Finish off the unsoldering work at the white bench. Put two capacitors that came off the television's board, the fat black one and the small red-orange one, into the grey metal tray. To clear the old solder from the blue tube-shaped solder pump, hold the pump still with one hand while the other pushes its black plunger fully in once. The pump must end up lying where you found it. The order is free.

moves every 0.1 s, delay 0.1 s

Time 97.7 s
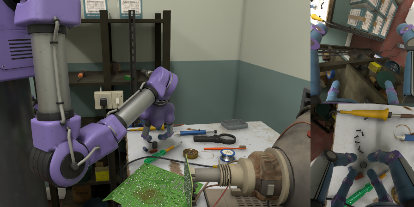C517 R499604483490587548582535454040t500470679i530500679m500530679r470500679 L392623532576564492469525408195t500610679i610500679m500390679r390500679

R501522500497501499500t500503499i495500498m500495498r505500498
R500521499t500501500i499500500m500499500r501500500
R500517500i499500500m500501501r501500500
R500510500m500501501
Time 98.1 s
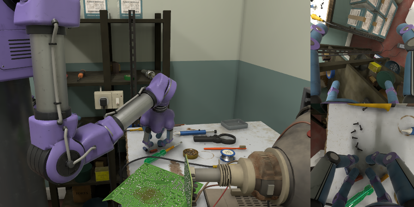C517 R500612483492590543581531451029t500475678i524500678m500524678r476500678 L392623532577564492469524408195t500610679i610500679m500390679r390500679

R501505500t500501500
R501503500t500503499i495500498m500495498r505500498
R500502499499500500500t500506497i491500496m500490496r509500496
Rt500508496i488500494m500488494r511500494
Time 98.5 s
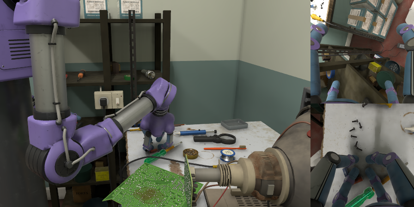C517 R500616483492590543581531451026t500477678i522500678m500522678r478500678 L392623532577564491469524408195t500610679i610500679m500390679r390500679

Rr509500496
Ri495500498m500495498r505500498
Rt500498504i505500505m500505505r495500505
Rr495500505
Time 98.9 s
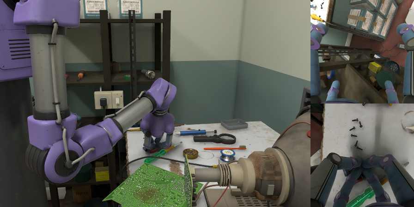C517 R500616483492590543581531451010t500484675i513500673m500513673r487500673 L392623532577564491469524408195t500610679i610500679m500390679r390500679

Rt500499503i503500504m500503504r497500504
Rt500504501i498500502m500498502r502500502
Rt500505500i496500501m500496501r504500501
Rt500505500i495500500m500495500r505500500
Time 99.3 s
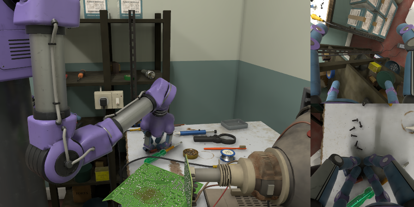C517 R500616483492590543581531451015t500482679i517500679m500517679r483500679 L392623532577564491469524408195t500610679i610500679m500390679r390500679

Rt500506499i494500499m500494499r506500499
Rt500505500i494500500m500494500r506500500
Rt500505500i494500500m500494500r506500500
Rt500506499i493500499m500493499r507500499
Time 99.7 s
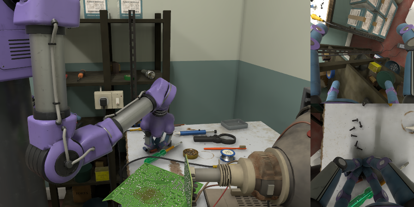C517 R500616483492590543581531451005t500488679i513500680m500512680r488500680 L392623532577564491469524408195t500610679i610500679m500390679r390500679

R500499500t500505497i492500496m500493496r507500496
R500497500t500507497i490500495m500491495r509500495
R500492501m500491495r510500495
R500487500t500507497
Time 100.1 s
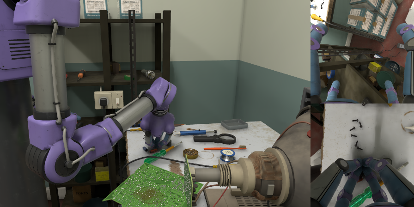C517 R500615483492590543581531451002t500489680i511500681m500511681r489500681 L392623532577564491469524408195t500610679i610500679m500390679r390500679

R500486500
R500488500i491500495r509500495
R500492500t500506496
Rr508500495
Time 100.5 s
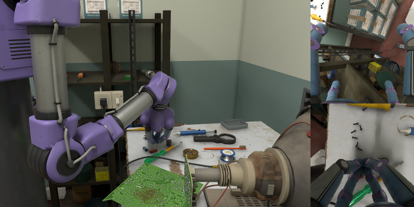C517 R500610483492590543581531451002t500490681i511500681m500511681r489500681 L392623532577564491469524408195t500610679i610500679m500390679r390500679

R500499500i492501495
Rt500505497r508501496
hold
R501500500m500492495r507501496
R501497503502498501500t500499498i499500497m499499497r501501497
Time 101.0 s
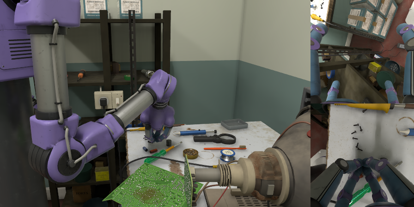C517 R500609483492590543581531451002t500489680i511500680m500511681r489501681 L392623532577564491469524408195t500610679i610500679m500390679r390500679

R503493506504494502500t500486500i512500499m500511499r488501499
R508492511507486503500t500481500i520500499m500520499r479500499
R514492514508479503500t500482500m500519500
R520493513503475500500
